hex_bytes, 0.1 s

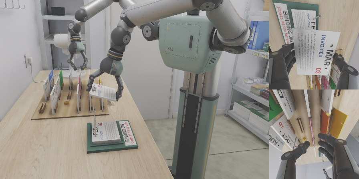R -312 312 1194, 15 92 -36, 98 -8 19, 23, tips 0 -21 145, 23 19 147, 0 19 147, -23 19 146. L -117 314 819, -29 96 -4, -95 -29 -10, 100, tips 0 61 145, 23 -57 147, 0 -57 147, -23 -56 147. Base. Camera 485, 1 34 94, 100 -3 0

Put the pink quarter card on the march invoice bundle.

8487F182B83781E7EAD158008008008008008008008008008008008008DE7858728D08067A6537800800800800800800800800800800800800800800800
